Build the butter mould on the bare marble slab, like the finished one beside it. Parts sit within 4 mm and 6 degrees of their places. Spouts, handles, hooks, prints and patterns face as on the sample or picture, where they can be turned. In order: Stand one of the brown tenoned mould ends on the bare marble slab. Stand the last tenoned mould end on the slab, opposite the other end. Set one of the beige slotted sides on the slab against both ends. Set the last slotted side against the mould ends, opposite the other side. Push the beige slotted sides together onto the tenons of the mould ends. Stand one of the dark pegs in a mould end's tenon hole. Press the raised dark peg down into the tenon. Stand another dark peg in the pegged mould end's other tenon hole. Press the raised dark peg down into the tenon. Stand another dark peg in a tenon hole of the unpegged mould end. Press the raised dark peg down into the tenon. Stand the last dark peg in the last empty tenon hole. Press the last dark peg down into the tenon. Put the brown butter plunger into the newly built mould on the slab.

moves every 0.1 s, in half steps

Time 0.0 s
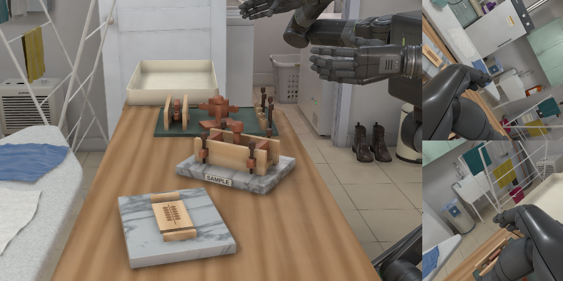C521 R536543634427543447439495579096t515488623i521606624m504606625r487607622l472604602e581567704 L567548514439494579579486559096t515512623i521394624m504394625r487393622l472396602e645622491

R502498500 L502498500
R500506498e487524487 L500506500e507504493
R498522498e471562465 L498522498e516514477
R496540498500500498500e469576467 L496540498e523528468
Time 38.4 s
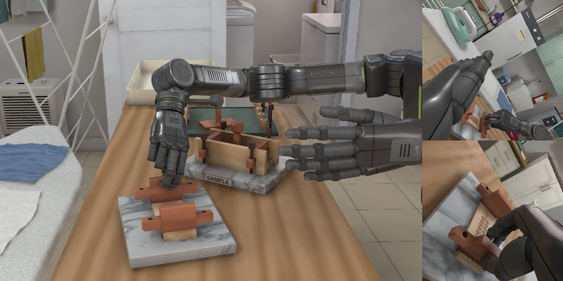C521 R481610485475595483526489404018t515528624i524560626m506561625r490542556l478541551e539580567 L546558429442494581581486556028t555396574i526359601m505347602r483355597l460377585e630627393

Rt500493500i500510500m500509500r500500504l500499503
Rt500496500r500499503l501498506
Rt500499500r500499506
Rt500501500
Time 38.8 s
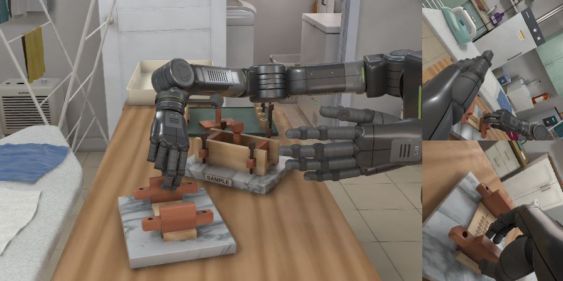C521 R481610485475595483526489404031t515523624i524569626m506569625r490541562l479539556e539580567 L546558429442494581581486556028t555396574i526359601m505347602r483355597l460377585e630627393

Rr500499504l500500503
R501492504r500500502l500500502
R501472504r500500502l500500502
R502452514498504501500
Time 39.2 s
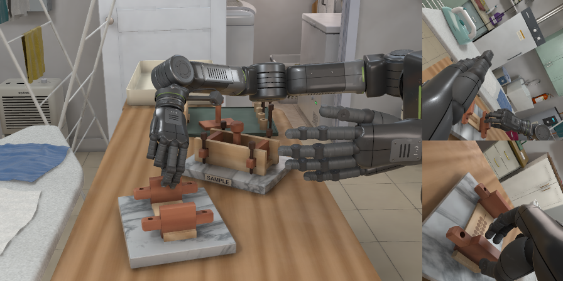C521 R481607485475595483525489404031t515524624i524569626m506569625r490540565l479539559e539579567 L546558429442494581581486556028t555396574i526359601m505347602r483355597l460377585e630627393

R503448543498514499500e506478546
R503458579495526497500e513486584
R503472606494536495500e524496608
R504480618494540494500e534500611
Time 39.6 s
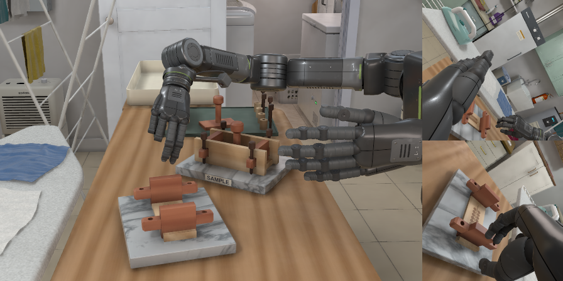C521 R481600501474595485507486401031t515524624i524569626m506569625r490540566l479539559e541577581 L546558429442494582581486556028t555396574i526359601m505347602r483355597l460377585e629627393

R503486620494540494500
R505488620493540496500
R505492620494540495500
R505492620494540495500
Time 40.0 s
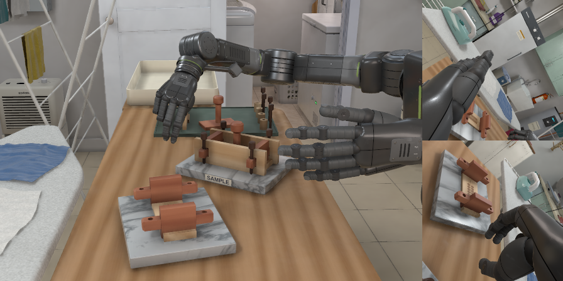C521 R482598524473596488480482404031t515524624i524569626m506569625r490540566l479539559e551577601 L546558429442494581581486556028t555396574i526359601m505347602r483355597l460377585e630627393

R503494620494542495500e561490584
R503496620494542495500
R503494618494540495500
R503496620494540494500
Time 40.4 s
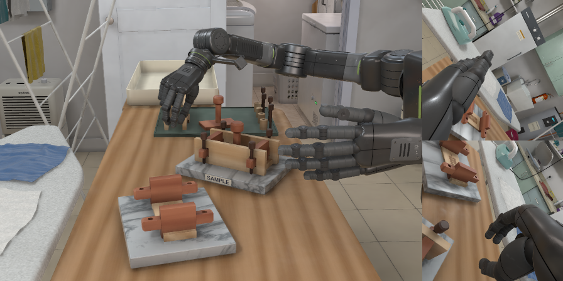C521 R482597548474596491453479414031t515524624i524569626m506569625r490540566l479539559e563576617 L546558429442494582581486556028t555396574i526359601m505347602r483355597l460377585e630627393

R503496620494542494500
R503498618494542495500
R503498620494542495500
R504498618494540495500
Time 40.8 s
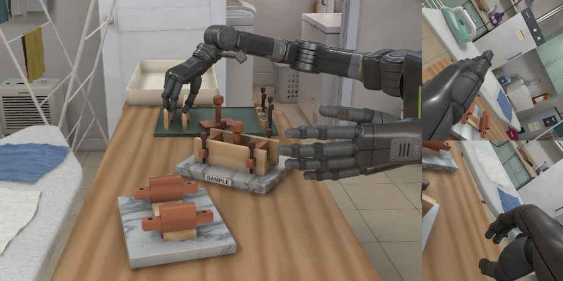C521 R482597572475597494430478432031t515524624i524569626m506569625r490540566l479539559e575575627 L546558429442494581581486556028t555396574i526359601m505347602r483355597l460377585e629627393

R504498618494540495500
R504500618494540495500
R503500618494542495500
R503502618494542495500
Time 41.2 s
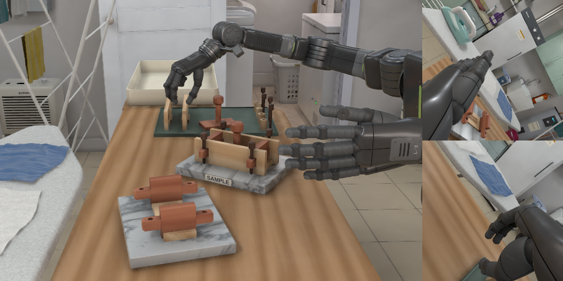C521 R483598595477597496413478455031t515524624i524569626m506569625r490540566l479539559e585573632 L546558429442494582581486556028t555396574i526359601m505347602r483355597l460377585e629627393

R503504618494540495500
R503506618494540495500
R503508614494540495500
R503512608497538497500
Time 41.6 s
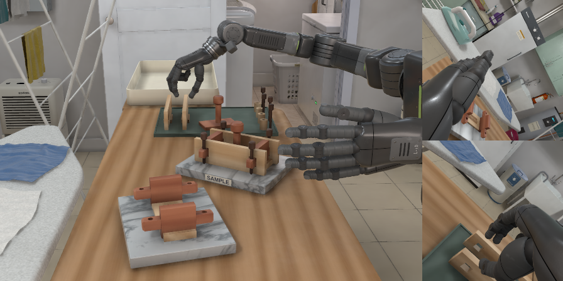C521 R483600619479598498404479481031t515524624i524569626m506569625r490540566l479539559e591572635 L546558429442494581581486556028t555396574i526359601m505347602r483355597l460377585e629627393

R503514593497534497500
R502518575497526497500
R501524550498518499500
R502526527500510500500
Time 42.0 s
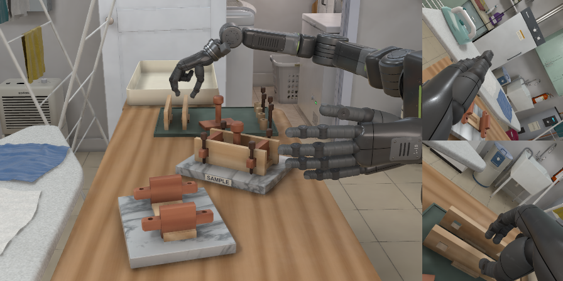C521 R483604632481598499402481497031t515524624i524569626m506569625r490540566l479539559e593572636 L546558429442494581581486556028t555396574i526359601m505347602r483355597l460377585e630627393

R503518510
R502506501502502499500
hold
R501496498500500500500
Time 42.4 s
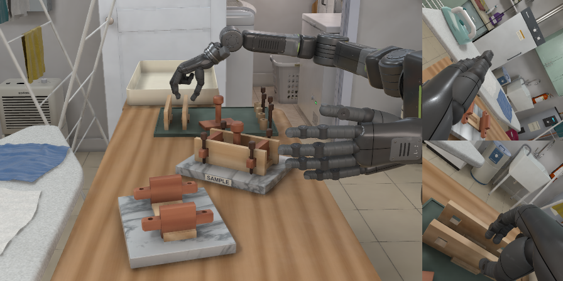C521 R484606633481598500402481499031t515524624i524569626m506569625r490540566l479539559e594572636 L546558429442494581581486557028t555396574i526359601m505347602r483355597l460377585e630627393

hold
hold
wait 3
R500498494
hold
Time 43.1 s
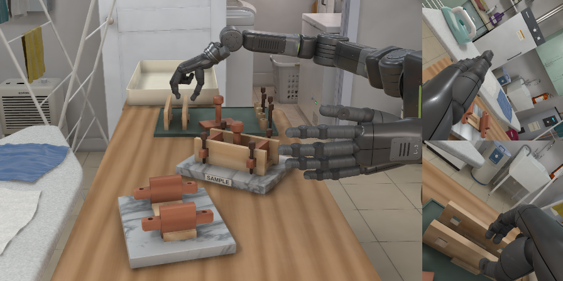C521 R483606633481598500402481499031t515524624i524569626m506569625r490540566l479539559e594572636 L546558429442494581581486556028t555396574i526359601m505347602r483355597l460377585e630627393

hold
hold
R501512498
R501528498
R502538499
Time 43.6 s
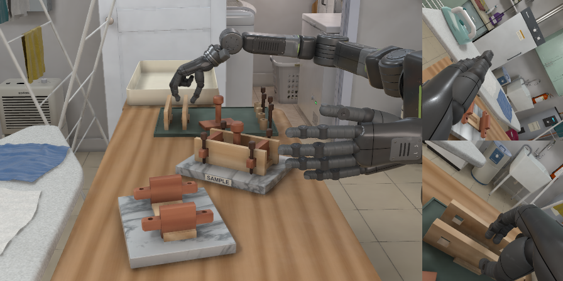C521 R483609633481598500402481499031t515524624i524569626m506569625r490540566l479539559e594572636 L546558429442494581581486556028t555396574i526359601m505347602r483355597l460377585e630627393

R502536499
R502530499
R501522498
hold
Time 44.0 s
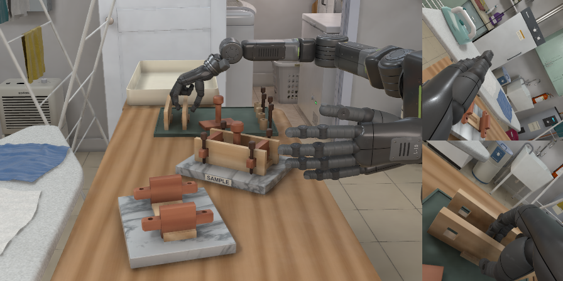C521 R483615633481598500402481499031t515524624i524569626m506569625r490540566l479539559e594572636 L546558429442494581581486556028t555396574i526359601m505347602r483355597l460377585e630627393

R501502498
hold
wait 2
Rt500505500i500493499m500495500
hold
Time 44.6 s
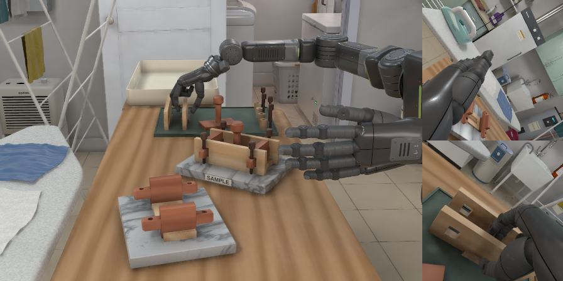C521 R483616633481598500402481499029t515525624i524568626m506569625r490540566l479539559e594572636 L546558429442494581581486556028t555396574i526359601m505347602r483355597l460377585e630627393

Rt500505500i500494500m500495500
Rt500504500i500496500m500495500
Rt500504500i500496500m500495500
Rt500504500i500495500m500495500
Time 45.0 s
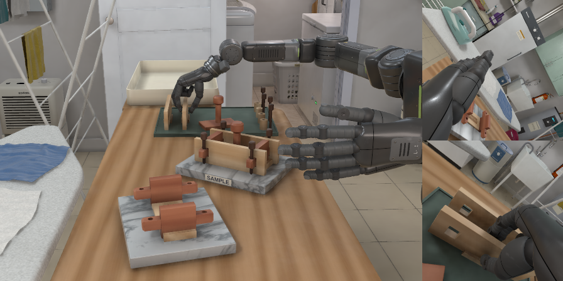C521 R483616633481598500402481499015t515531624i524561625m506562625r490540566l479539559e594572636 L546558429442494581581486556028t555396574i526359601m505347602r483355597l460377585e630627393

Rt500504500i500495500m500495500
Rt500504500i500495500m500495500
Rt499500500i500500499m500495500
Rt500505498i499497499m500498499
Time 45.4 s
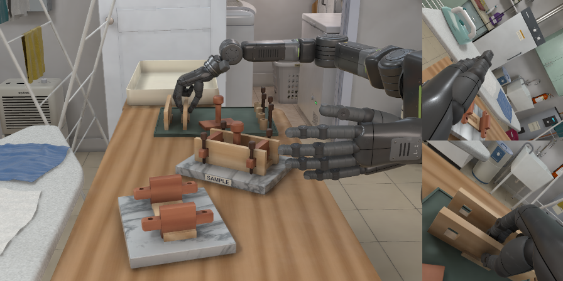C521 R483616633481598500402481499010t515533625i524557626m506557626r490540566l479539559e594572636 L546558429442494581581486556028t555396574i526359601m505347602r483355597l460377585e630627393

Rt501512496i499495498m500496497r500500497l500501498
Rt502517494i499492497m499495496l501500497
R501484498m499494497r500500497l501501497
R501460498m499493497r500500497l501501498
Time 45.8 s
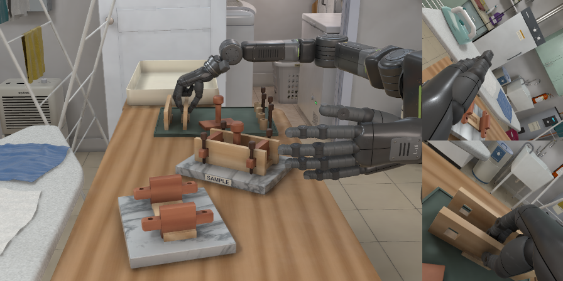C521 R483616633481598500402481499007t515535624i524557625m506557625r490540563l479539557e594572636 L546558429442494581581486556028t555396574i526359601m505347602r483355597l460377585e629627393

R503434489r500500497l501500498
R504416472500498500500r500500497l500500498
R508412445
R511420419500496500500i498493498r500501497l500500498
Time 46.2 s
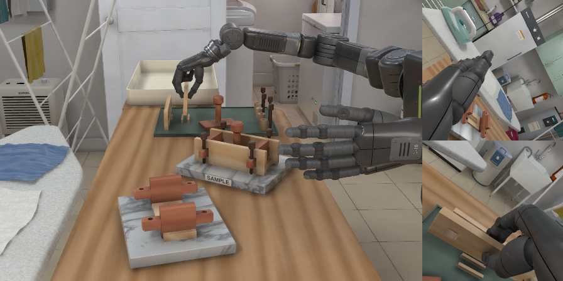C521 R484602628481598499402481498007t515535624i524556625m506557625r490540560l479540554e594572636 L546558429442494581581486556028t555396574i526359601m505347602r483355597l460377585e630627393

R514434402500496500500
R517450390500494500500l500501498
R517460384i498492497r499501498e475498493
R518468382500496500500e470496490
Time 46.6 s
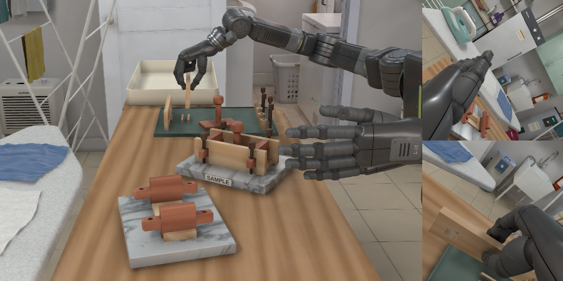C521 R487592607481598499402481495007t515535624i524557625m506557625r490541557l479541552e590572635 L546558429442494581581486557028t555396574i526359601m505347602r483355597l460377585e630627393

R517474378500494500500
R517480378499494498500m500494497r500502499l500501499
R518484380499494498500
R518488380500494500500
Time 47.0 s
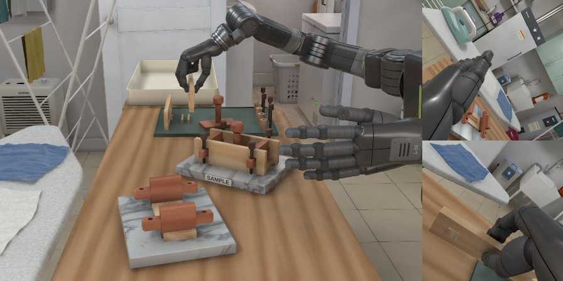C521 R490588584481598498402481492007t515535624i523557625m506557625r490543556l478542551e582572631 L546558429442494581581486556028t555396574i526359601m505347602r483355597l460377585e630627393

R519492377500494500500e444496467
R518492375500494500500e438498460
R519492377500494500500e433498451
R518496380500494500500e434500449
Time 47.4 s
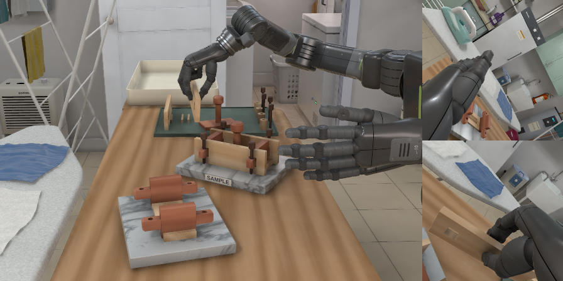C521 R493587560481598498403481488007t515535624i523557625m506557625r490543556l478542551e570572623 L546558429442494581581486557028t555396574i526359601m505347602r483355597l460377585e629628393

R517496378498494501500
R520498379500494500500
R519500377500494500500
R520502379500494500500
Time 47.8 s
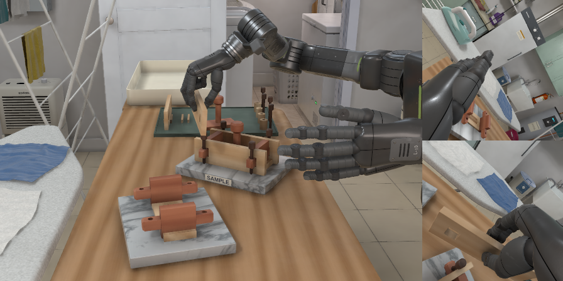C521 R496587536481598497403481484007t515535624i523557625m506557625r490543556l478542551e557572611 L546558429442494581581486557028t555396574i526359601m505347602r483355597l460377585e629627393

R518504380e440494414
R518504382500496500500e445490410
R518506380500494500500e451492406
R520510379500494500500e456498403
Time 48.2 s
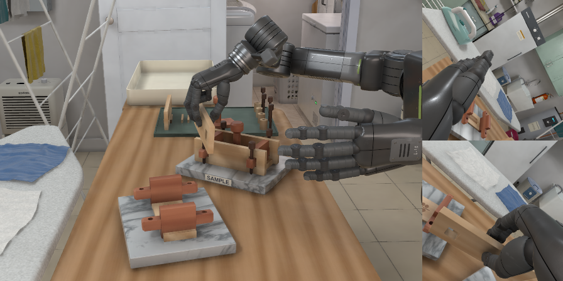C521 R500588512482598497404482481007t515535624i523557625m506557625r490543556l478542551e546570593 L546558429442494581581486556028t555396574i526359601m505347602r483355597l460377585e630627393

R518512382498494501500e463500400
R518518382498494501500e469502399
R518526386500494500500e476506401
R517536390500494500500e483512403
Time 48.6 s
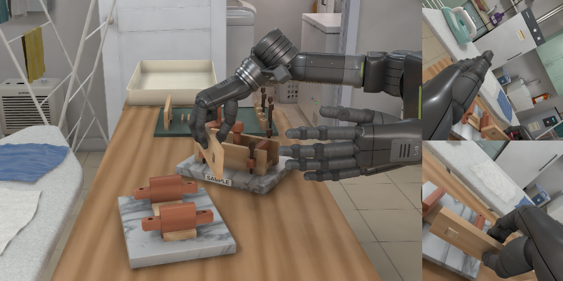C521 R503592489482598496404482477007t515535624i523557625m506557625r490543556l478542551e540571573 L546558429442494581581486556028t555396574i526359601m505347602r483355597l460377585e629628393

R515546412e491520423
R512558442e496530453
R506564473498498501500e500534479
R502562493t501515495
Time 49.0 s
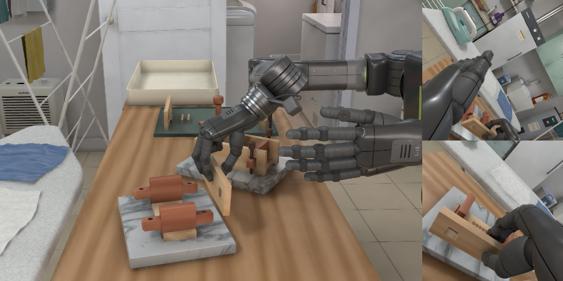C521 R505603475483598496405482475007t515535624i523557625m506557625r490543556l478542551e538576562 L546558429442493581581486556028t555396574i526359601m505347602r483355597l460377585e630627393

R502544501
R503522503
hold
hold
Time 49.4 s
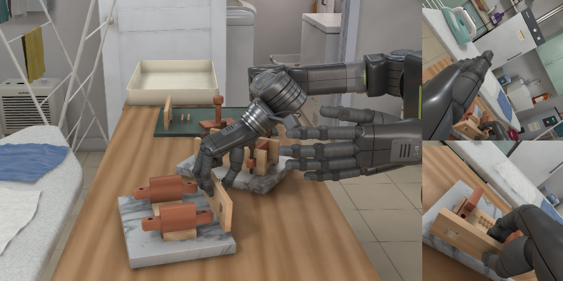C521 R505609475482598495405482475007t515535624i523557625m506557625r490543556l478542551e539579563 L546558429442494581581486556028t555396574i526359601m505347602r483355597l460377585e630627393

R501498502
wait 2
R502498506
hold
R500498506
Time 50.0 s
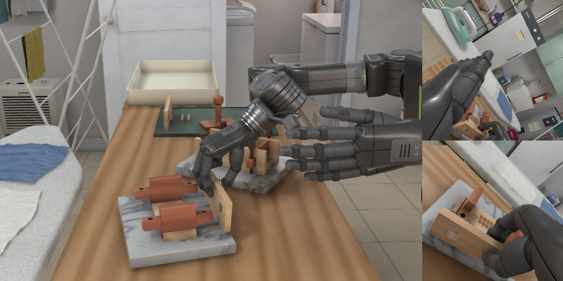C521 R505610475482598495405482475007t515535624i523557625m506557625r490543556l478542551e539579563 L546558429442494581581486556028t555396574i526359601m505347602r483355597l460377585e630627393

hold
hold
hold
R498502501499502498500
R491506499500502494500
